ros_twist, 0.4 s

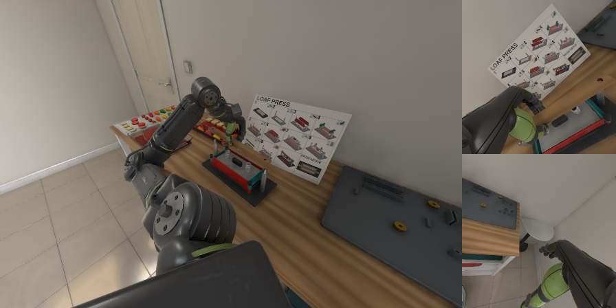R 278 -285 366, 0 0 -100, 100 0 0, 96, tips 15 -12 123, 21 106 124, 4 106 125, -13 107 122, -28 104 102. L 226 549 183, 0 1 -100, -91 -42 0, 23, tips 15 -27 125, 23 -65 126, 6 -65 125, -10 -43 56, -22 -42 51. Base. Head 71 37. Camera 47 83 499, 26 75 -61, 94 -33 0

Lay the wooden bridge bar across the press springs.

right_twist: {linear: {x: 0.000, y: 0.000, z: 0.000}, angular: {x: 0.00, y: 0.00, z: 0.00}}
right_gripper: {position: 0.096}
right_thumb: {thumb_x: 0.000, thumb_y: 0.000, thumb_z: 0.000}
right_index: {index_x: 0.000, index_y: 0.000, index_z: 0.000}
right_middle: {middle_x: 0.000, middle_y: 0.000, middle_z: 0.000}
right_ring: {ring_x: 0.000, ring_y: 0.000, ring_z: 0.000}
right_little: {little_x: 0.000, little_y: 0.000, little_z: 0.000}
left_twist: {linear: {x: -0.001, y: -0.008, z: -0.015}, angular: {x: 0.00, y: 0.00, z: 0.00}}
left_gripper: {position: 0.008}
left_thumb: {thumb_x: 0.000, thumb_y: 0.000, thumb_z: 0.000}
left_index: {index_x: 0.000, index_y: 0.000, index_z: 0.000}
left_middle: {middle_x: 0.000, middle_y: 0.000, middle_z: 0.000}
left_ring: {ring_x: 0.000, ring_y: 0.000, ring_z: 0.000}
left_little: {little_x: 0.000, little_y: 0.000, little_z: 0.000}
cmd_vel: {linear: {x: -0.001, y: 0.001}, angular: {z: 0.001}}
head: {pan: 0.00, tilt: 0.00}
